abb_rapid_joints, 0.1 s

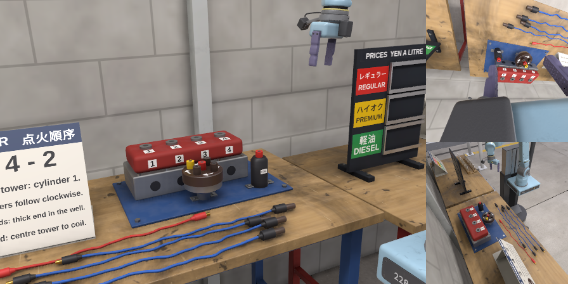R joints 73 6 -18 102 -16 84 126, 80 -405 400, 10 -4 -99, 89 44 8, 72. Torso joints 540. Base. Camera 702 354 489, -36 -89 -29, -92 39 -4
MoveAbsJ [73.3,5.8,-18.3,102.0,-15.9,83.9,125.6], vmax, fine, tool0;
g_MoveTo 72.0;
Set_torso [539.6];
Set_base [0.0,0.0,0.0];

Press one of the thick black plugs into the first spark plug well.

! wait
